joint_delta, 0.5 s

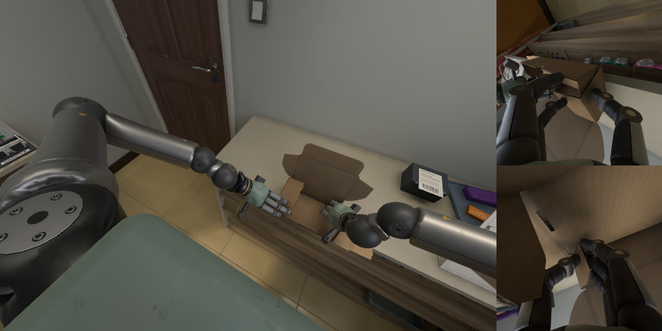R joints 79 37 -108 118 -49 -50 79, 525 -86 830, 58 15 -80, 13 95 28, 0, tips 0 -6 141, 23 10 147, 0 7 147, -23 5 147. L joints 79 67 -115 130 -16 -15 23, 433 106 867, 35 -64 -69, 40 76 -50, 71, tips 0 28 145, 23 -32 146, 0 -61 146, -23 -26 146. Torso joints 724. Base. Head 30 50. Camera 116 40 1447, 56 32 -77, 50 -87 0

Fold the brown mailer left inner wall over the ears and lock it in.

R495494495489504505493500t500523487i500482492m500480490r500483491 L358450497555765194390501t500500500i500506500m500500500r500500500 T499 B500500500
